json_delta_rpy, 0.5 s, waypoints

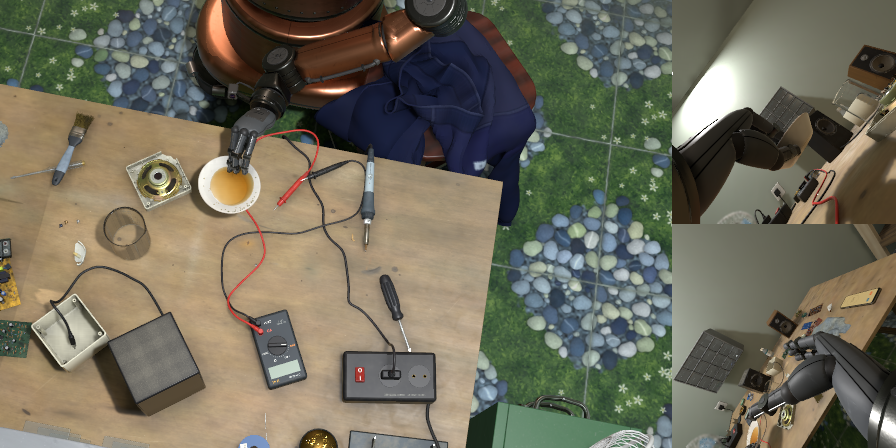R 424 -388 287, 71 69 14, 69 -66 -29, 81, tips 13 -10 103, 18 89 104, 3 90 105, -11 90 102. L 650 -13 77, 90 -10 -42, -40 19 -90, 0, tips 16 -33 104, 17 -44 106, 6 -43 105, -10 -43 101. Camera 1259 172 1775, -30 1 -95, -18 98 6

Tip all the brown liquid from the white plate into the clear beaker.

{"right": {"position": {"x": -0.2, "y": 0.1, "z": 0.1}}, "left": {"position": {"x": -0.2, "y": 0.0, "z": 0.3}, "rotation": {"roll": 0.0, "pitch": -0.1, "yaw": 0.0}, "thumb": {"thumb_x": 1.5, "thumb_y": -32.4, "thumb_z": -18.9}, "index": {"index_x": -1.2, "index_y": 23.7, "index_z": -12.3}, "middle": {"middle_x": -1.6, "middle_y": 9.6, "middle_z": -5.4}, "ring": {"ring_x": 0.3, "ring_y": 3.0, "ring_z": -1.5}}}
